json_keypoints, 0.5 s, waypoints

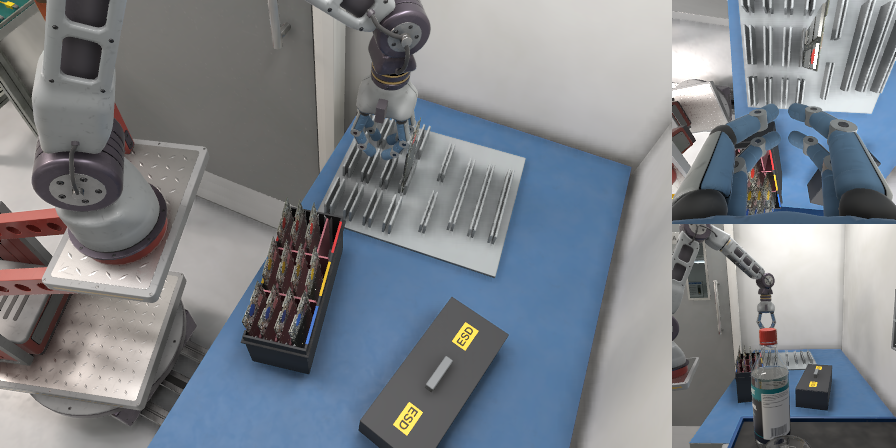R 751 161 214, -2 0 -100, 99 -16 -2, 9, tips 18 -13 146, 18 13 146, -18 13 146, -18 -12 146. Base. Camera 763 -469 916, -8 54 -84, 99 14 0
{"arm": {"points": [753.0, 161.1, 334.0, 736.4, 163.0, 214.3, 765.6, 158.4, 213.8], "thumb": [18.4, -12.8, 146.3], "index": [18.4, 12.7, 146.2], "middle": [-18.4, 12.5, 146.5], "ring": [-18.4, -12.2, 146.1]}, "base": [0.0, 0.0, 0.000]}

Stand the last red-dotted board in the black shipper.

{"arm": {"points": [807.9, 238.7, 320.6, 793.2, 242.6, 200.7, 821.6, 236.0, 200.5], "thumb": [18.4, -12.8, 146.2], "index": [18.4, 12.2, 146.1], "middle": [-18.4, 12.1, 146.6], "ring": [-18.4, -12.1, 146.3]}}
